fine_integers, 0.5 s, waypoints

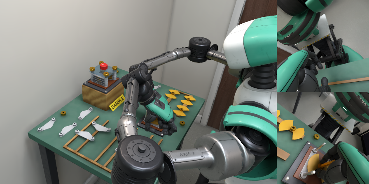R 400 -17 31, 2 1 -100, -100 3 -2, 5, tips 16 33 124, 15 61 126, 6 45 62, -10 43 56, -22 42 51. L 326 141 102, 0 0 -100, 95 32 0, 13, tips 18 -27 106, 18 -66 108, 6 -44 74, -10 -40 66, -21 -39 59. Base. Camera 127 748 709, 36 -74 -57, -87 -48 8
40015,-1674,3063,-21729,22415,-179,479,1592,3338,12416,1546,6093,12568,637,4541,6170,-1002,4325,5586,-2201,4202,5060,32617,14109,10200,-18325,-25444,-10,1266,1772,-2742,10649,1756,-6633,10813,636,-4383,7405,-993,-4020,6614,-2146,-3925,5945,0,0,0

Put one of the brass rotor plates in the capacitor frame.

40036,-1776,3041,-21712,22307,-79,1376,1582,2702,12421,1566,6681,12475,636,4343,6670,-1002,4325,5886,-2201,4102,5160,32637,14066,10201,-18321,-25439,-14,1310,1766,-2738,10646,1755,-6630,10807,636,-4397,7340,-995,-4020,6562,-2082,-3933,5890,34,1,-3
